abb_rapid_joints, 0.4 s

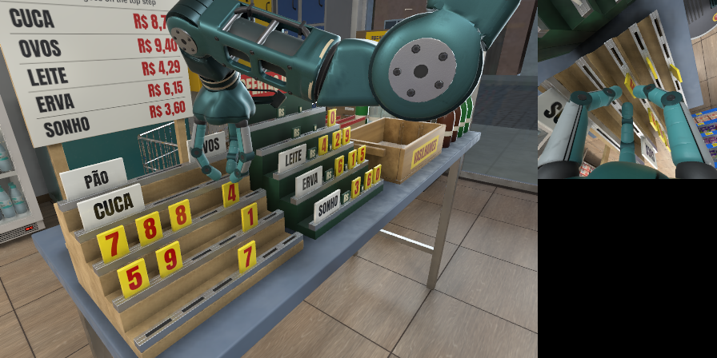R joints -13 16 93 -40 -94 -110, 503 24 158, 7 -1 -100, -44 90 -4, 21, tips 0 -18 152, 16 9 153, -16 9 152. Torso joints 835. Camera 113 376 354, 60 -71 -38, -77 -63 -3
MoveAbsJ [-13.3,16.1,93.4,-40.1,-93.7,-110.3], vmax, fine, tool0;
g_MoveTo 20.7;
Set_thumb [0.0,-18.2,152.3];
Set_index [16.3,9.4,152.6];
Set_middle [-16.3,9.4,152.3];
Set_torso [835.4];

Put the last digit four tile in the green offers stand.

MoveAbsJ [-13.3,15.5,90.6,-40.0,-91.1,-108.2], vmax, fine, tool0;
g_MoveTo 20.3;
Set_thumb [0.0,-18.1,152.3];
Set_index [16.0,9.7,152.6];
Set_middle [-16.8,9.5,152.3];
